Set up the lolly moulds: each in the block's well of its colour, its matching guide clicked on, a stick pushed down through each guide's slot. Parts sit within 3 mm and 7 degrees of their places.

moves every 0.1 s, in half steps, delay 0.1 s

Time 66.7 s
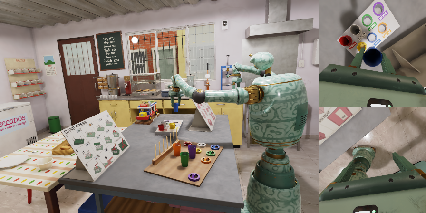C512 R673574686500600500563500578110e742534697 L529587634492598519593500536047e563557561

hold
hold
hold
L500510506
L496528510
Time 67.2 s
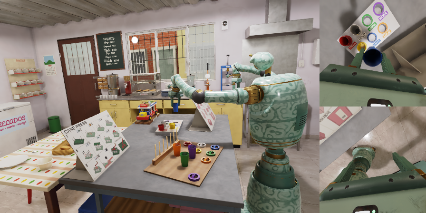C512 R672574686500600500562500578110e742534697 L529587633493598519593500536047e563557561

L491552520
L489570532502500500500
L489578536
L489576534
L491558524
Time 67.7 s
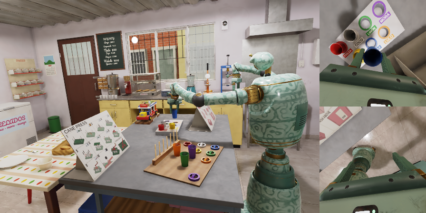C512 R672574686500600500562500578110e742534697 L526605640493598520593499536047e565564567

L496534516502500500500
L498514506
L500504500
hold
hold
L498514500
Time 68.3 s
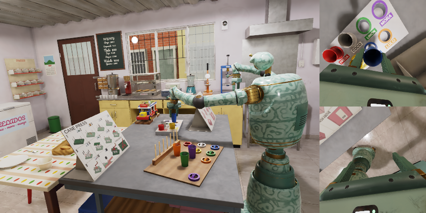C512 R672574685500600500562500578110e742534697 L525612643493598520593499536047e566568571

L496530500
L498540500
L500544500
L500544498
L500540498
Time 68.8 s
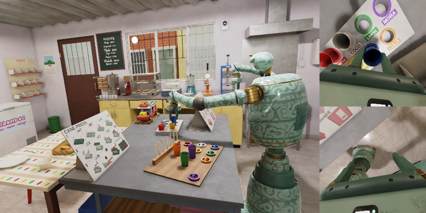C512 R672574686500600500562500578110e742534697 L524620643493598520593499536047e567572571

L500528500
L500518500
L502508498
hold
hold
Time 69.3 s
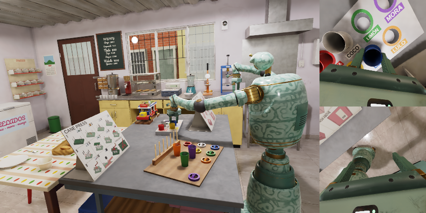C512 R672574686500600500562500578110e742534697 L524627643493598520593499536047e567575571

hold
R498510498502500502462 L500500500500500500516
R494524498504498506500 L500498500
R488544500508498510500 L500486498
R482560499512498514500 L502470498
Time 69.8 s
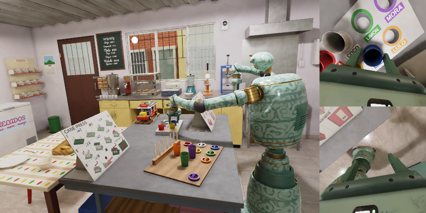C512 R671577685498600501562500579072e742536698 L524628643493598520593499536063e567575571

R480568497512496516500 L502446496498498500500
R482566497512496516500 L504426490496498498509
R488550500510498514500 L511418474488498496500
R492530500506500508500 L515418456480498493500
R496512498502500504500 L515422450478498493500
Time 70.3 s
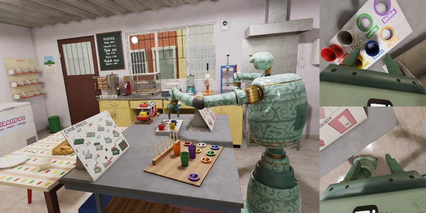C512 R666594685485598511560500580072e743549701 L525612640494598516593499537072e566568571

L513430454480498493500
L511448466484498494500
L507468478488498496500
L504486490
L502496496
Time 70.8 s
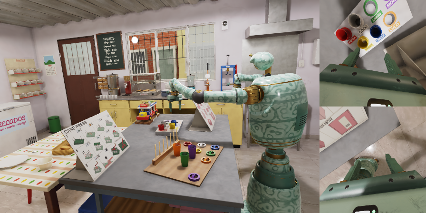C512 R666595685483598512560501580072e743551701 L528596630499600501592500539072e565558570

hold
hold
B499500501
B494502511
B484506529
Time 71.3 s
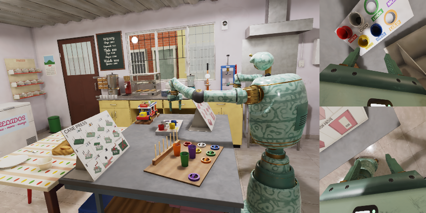C512 R666595685483598512560501580072e743551701 L528596630500600500592500540072e565558570

B474509545
B469510552
L502496494 B470509551
B476507541
B486504524
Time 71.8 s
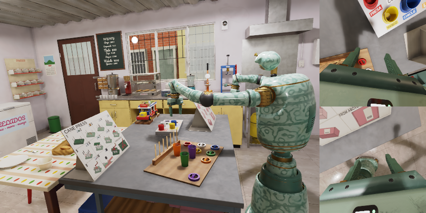C512 R653595664481598509546500589072e727551693 L526595587500600500584500554072e572558535

B496504510
B502508511
B504516522
B504526535
B505534546
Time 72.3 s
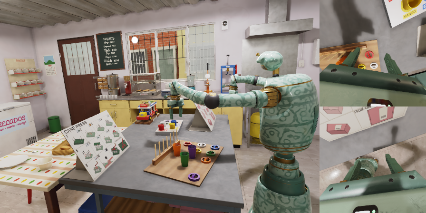C512 R644596656480598507539501592072e716551689 L524595570499600499580501560072e573558520

B506540555
B506546562
B507550568
B507553572
B507555575
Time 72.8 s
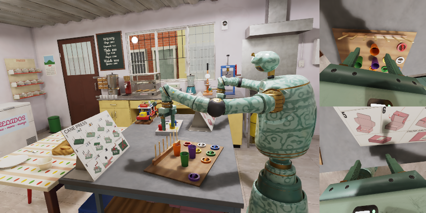C512 R607595623480598503518501598072e670551671 L508595513500600500565501576072e567558475

B507556575
B506554573
B506550569
B506546563
B506540555
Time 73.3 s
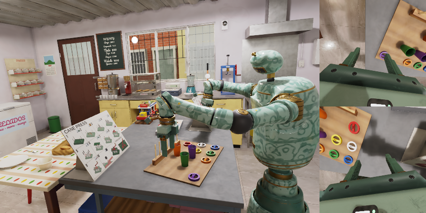C512 R570595570480598498490500600072e618551635 L507596437500600500541500591072e574558418

B505534547
B504526536
B503518524
B502509512
hold
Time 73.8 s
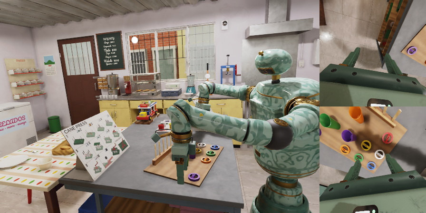C512 R557595536480598494474500597072e593551608 L516596394500600500526500597072e585558387

hold
hold
hold
hold
hold
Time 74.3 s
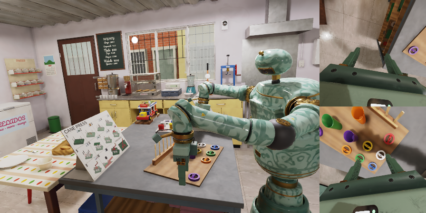C512 R557595536480598494474501596072e592551607 L516595393500600500525500597072e586558386

hold
hold
hold
R490504496
R476512489
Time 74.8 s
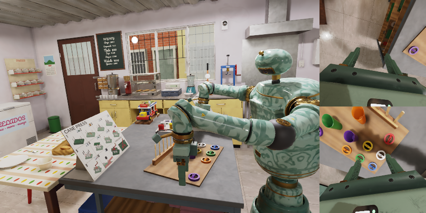C512 R556595536480598494474501596072e592551607 L516595393500600500525500597072e586558386

R459524479
R441532470
R429536466
R425540464
R425540462
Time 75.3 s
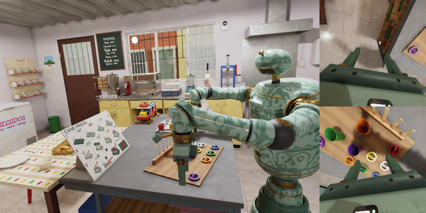C512 R541603529481598494474500596072e585556598 L516595393500600500525501597072e586558386

R425540462
R427538464
R433534468
R451526477
R470516485500498504500
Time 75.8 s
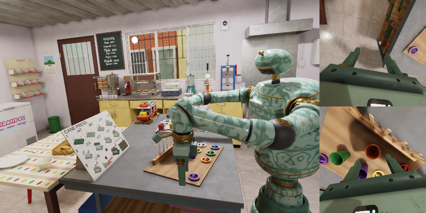C512 R522614519481598495473500596072e577564581 L516596393500600500525501597072e586558386

R486506492
R496500498500500502500
R500498500
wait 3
R502498500
hold
R502498500
hold
hold
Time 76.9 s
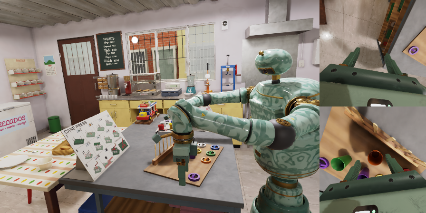C512 R519615517480598494473500596072e576566577 L516596393500600500525500597072e586558386

R498504506
R494514510
R496528508
R498538504
R500534502
R502524500
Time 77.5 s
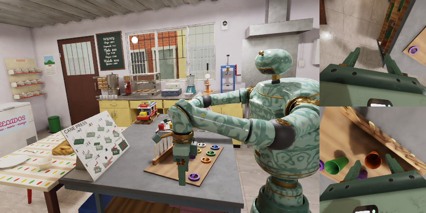C512 R518621519480598495473500596072e576569577 L516596393500600500525500597072e586558386

R502512500
hold
hold
R502498500500500500471
hold
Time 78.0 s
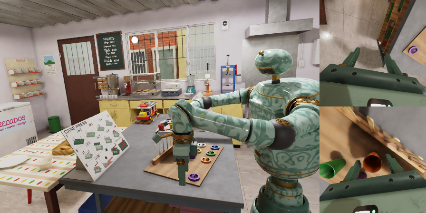C512 R518625519480598495473500596072e577571577 L516595393500600500525500597072e586558386

R500498500
hold
hold
hold
R502482500 L504502514
R504462504 L505506532
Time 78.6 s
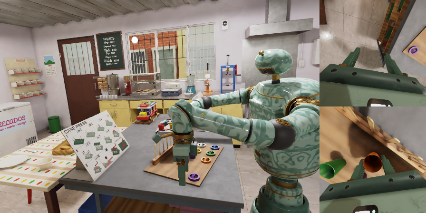C512 R518625519480598495473500596046e577571577 L516596393500600500525500597072e586558386

R517438519 L510510558
R537426535 L514514582
R556436554 L515518594
R570458568 L515520598
R576476572 L515520598
